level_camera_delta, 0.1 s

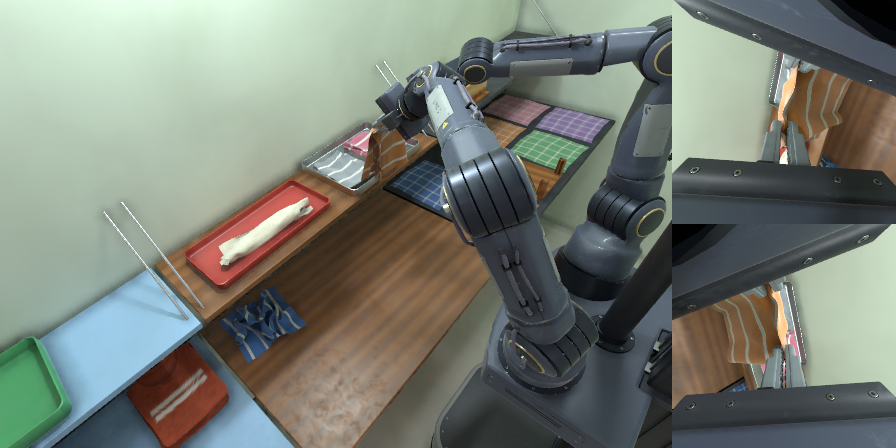R 117 455 870, -62 66 43, -40 -73 56, 3. L 61 455 810, -46 66 60, 57 73 -37, 7. Base. Camera 1013, -7 69 73, 100 10 0

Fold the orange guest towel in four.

R500500500500500500498 L500500500500500500498 B500500500
